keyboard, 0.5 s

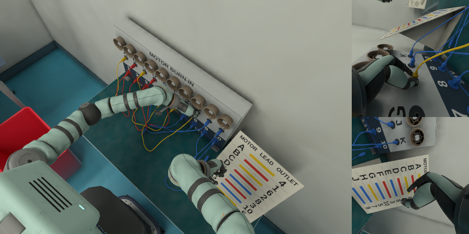R 177 772 161, 42 82 -39, 68 -1 73, 12, tips 13 22 104, 13 57 105, 6 36 62. L 121 889 472, 55 79 27, -73 30 62, 1, tips 15 -30 104, 13 -49 105, 5 -38 52. Base. Camera 1075, 3 89 45, 100 -4 0

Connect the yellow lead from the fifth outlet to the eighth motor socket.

L> a3 r2 s5 x1 thumb -1 6 4 index -2 -6 5
